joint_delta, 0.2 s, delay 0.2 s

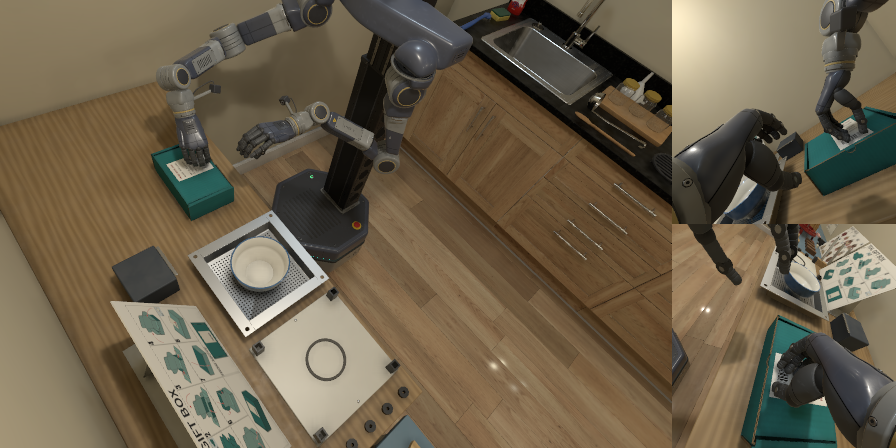R joints 24 63 -63 59 82 -77 -49, 569 -75 869, -10 -1 -100, 26 97 -4, 21, tips 15 29 124, 21 65 125, 4 64 125, -13 65 122, -27 68 109. L joints -35 -4 -7 117 -58 -50 51, 477 38 945, 71 -1 -71, -71 1 -71, 64, tips 15 -7 125, 21 -85 125, 4 -86 125, -12 -86 122, -27 -87 110. Torso joints 554. Base. Camera 942 696 1814, -49 -30 -82, -74 64 21

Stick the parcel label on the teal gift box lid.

R580502511618483458596543t500479500i500521500m500523501r500521500l499520500 L500499499501499499500499t500500500i500500500m500500500r500500500l499496499 B500500500
